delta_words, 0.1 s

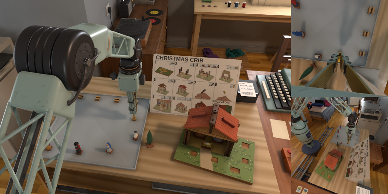R -75 808 809, 0 100 1, 16 -1 99, 6. Base. Camera 888, -1 67 74, 100 2 0

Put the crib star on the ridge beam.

R up 7 tipaway 0 close 6 B500500500
